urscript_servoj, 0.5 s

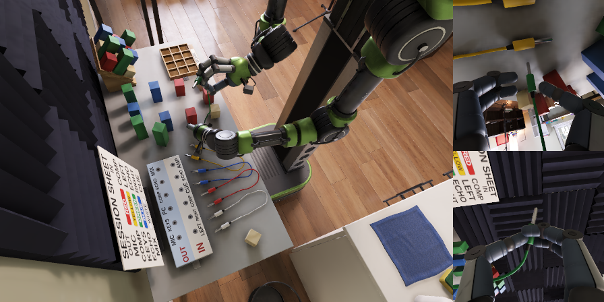R joints -60 1 135 -44 -98 37, 464 52 1204, 100 2 6, -6 0 100, 0, tips 0 -9 128, 12 -1 128, -12 13 132. L joints -10 -6 97 57 -61 135, 437 4 828, -11 -48 -87, 68 -68 29, 30, tips 0 23 129, 12 -24 130, -12 -24 130. Torso joints 673. Base. Camera 611 503 1747, -23 -39 -89, -92 38 7
servoj([-1.0456, 0.0193, 2.3533, -0.7709, -1.7089, 0.6463]) # right
rq_move(255) # right
set_thumb([0.000, -0.009, 0.128]) # right
set_index([0.012, -0.001, 0.128]) # right
set_middle([-0.012, 0.013, 0.132]) # right
servoj([-0.1818, -0.1126, 1.6872, 0.9874, -1.0573, 2.3584]) # left
rq_move(194) # left
set_thumb([0.000, 0.023, 0.129]) # left
set_index([0.012, -0.024, 0.130]) # left
set_middle([-0.012, -0.024, 0.130]) # left
set_torso([0.673])
set_base([0.000, 0.000, 0.0000])

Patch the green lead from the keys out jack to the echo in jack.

set_thumb([0.000, -0.004, 0.126]) # right
set_index([0.012, -0.002, 0.126]) # right
set_middle([-0.012, -0.003, 0.121]) # right
servoj([-0.2305, -0.1183, 1.6756, 0.9820, -1.0018, 2.3695]) # left
rq_move(199) # left
set_thumb([0.000, 0.022, 0.130]) # left
set_index([0.012, -0.020, 0.131]) # left
set_middle([-0.012, -0.020, 0.131]) # left
set_base([0.000, 0.000, 0.0001])
